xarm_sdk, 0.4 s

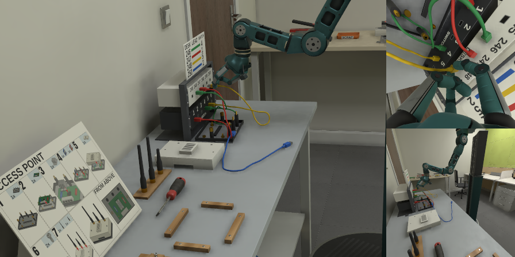R 557 219 956, 61 33 -72, 63 35 69, 23, tips 0 29 106, 13 7 150, -13 7 150. Base. Camera -857 1804 1556, 66 -67 -34, -73 -68 -8
arm.set_servo_cartesian([556.9, 219.3, 956.1, 136.3, 0.1, 118.7])
arm.set_gripper_position(130)
arm.move_thumb(0.0, 29.3, 105.6)
arm.move_index(12.8, 7.4, 149.7)
arm.move_middle(-12.9, 7.4, 149.9)
base.move(0.0, 0.0, 0.0)

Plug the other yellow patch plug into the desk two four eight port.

arm.set_servo_cartesian([572.6, 225.8, 955.5, 138.0, -0.3, 119.2])
arm.set_gripper_position(44)
arm.move_thumb(0.0, 29.3, 106.4)
arm.move_index(-4.8, -2.4, 138.3)
arm.move_middle(4.8, -2.4, 138.4)
base.move(0.1, 0.0, 0.0)
